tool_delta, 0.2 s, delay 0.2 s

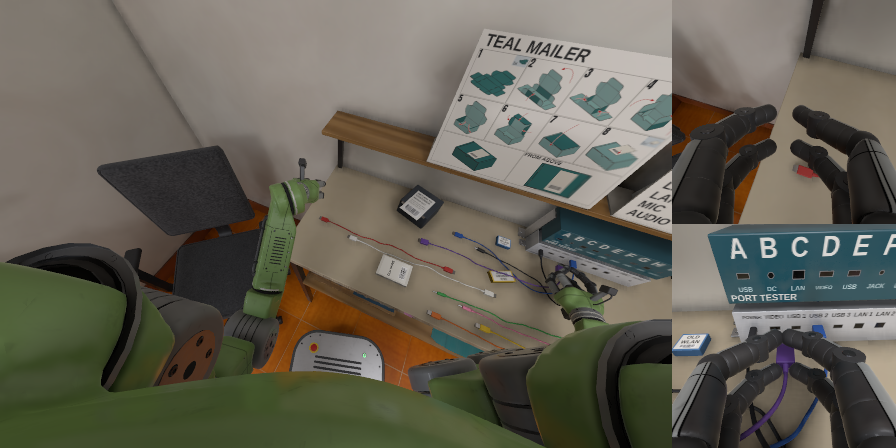R 706 668 230, 41 33 85, 90 -1 -44, 0, tips 18 -8 146, 18 6 146, -18 12 147, -18 -10 147. L -83 575 500, 12 67 73, 99 -1 -15, 13, tips 18 15 146, 18 -14 147, -18 -14 147, -18 14 147. Base. Camera 736, 0 85 52, 100 0 0

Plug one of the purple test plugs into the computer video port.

R491500509502499500500t500501500i500497499m500492497r500508497 L500500500500500500499t500500501i500500500m500500500r500500500 B500500500
